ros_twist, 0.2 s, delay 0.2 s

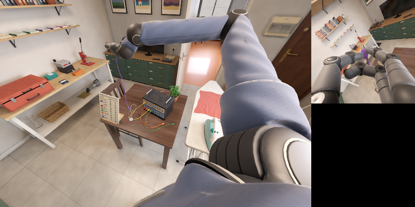R 941 -241 1478, 97 -2 -25, -18 -74 -64, 0, tips 0 -10 166, 15 14 176, -15 -25 119. Base. Camera 127 -53 1731, 61 -39 -69, -54 -84 0

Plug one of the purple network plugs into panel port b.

twist: {linear: {x: -0.028, y: 0.072, z: 0.008}, angular: {x: 0.00, y: 0.00, z: 0.00}}
gripper: {position: 0.000}
thumb: {thumb_x: 0.000, thumb_y: 0.000, thumb_z: 0.000}
index: {index_x: 0.000, index_y: 0.000, index_z: 0.000}
middle: {middle_x: 0.000, middle_y: 0.000, middle_z: 0.000}
cmd_vel: {linear: {x: 0.000, y: 0.000}, angular: {z: 0.00}}
